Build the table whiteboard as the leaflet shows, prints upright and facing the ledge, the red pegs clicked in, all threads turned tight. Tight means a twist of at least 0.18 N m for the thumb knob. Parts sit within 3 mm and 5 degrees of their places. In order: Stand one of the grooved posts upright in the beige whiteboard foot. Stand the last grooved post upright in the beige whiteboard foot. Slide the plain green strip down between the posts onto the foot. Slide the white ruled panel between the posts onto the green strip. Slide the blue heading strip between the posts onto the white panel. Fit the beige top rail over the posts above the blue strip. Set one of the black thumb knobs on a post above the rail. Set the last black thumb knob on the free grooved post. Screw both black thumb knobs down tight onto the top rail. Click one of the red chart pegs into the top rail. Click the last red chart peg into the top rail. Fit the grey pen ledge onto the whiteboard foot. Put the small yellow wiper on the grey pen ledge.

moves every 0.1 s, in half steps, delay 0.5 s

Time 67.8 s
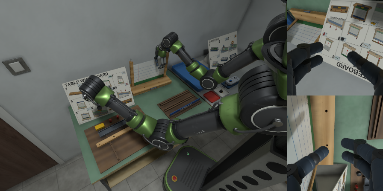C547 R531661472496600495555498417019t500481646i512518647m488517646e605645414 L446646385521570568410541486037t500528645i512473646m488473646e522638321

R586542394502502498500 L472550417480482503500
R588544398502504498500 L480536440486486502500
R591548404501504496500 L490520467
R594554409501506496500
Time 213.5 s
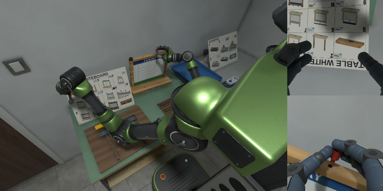C547 R527638493441501581574459554003t500489646i512504645m488514647e609680397 L409645393495582557402509480073t500545646i512456647m488455647e478663337

L602476585517540489500
L605478586517540489500
L605478586515538491500
L605478586516538492500
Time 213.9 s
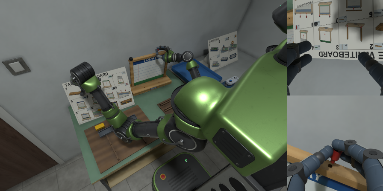C547 R527638493441501581574459554003t500489646i512504645m488514647e609680397 L426642407513577563401514503073t500545646i512456647m488455647e482664342

L605476586516538492500
L605478586516538492500
L605478586515538491500
L603478587515538491500
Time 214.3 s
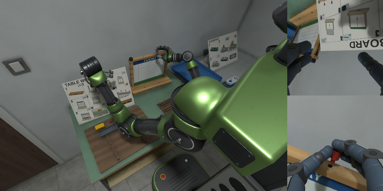C547 R527638493441501581574459554003t500489646i512504645m488514647e609680397 L443638422531570564405518527073t500545646i512456647m488455647e485663347

L603476587517538489500
L605478586517538489500
L604478584516538492500
L601478583516536492500
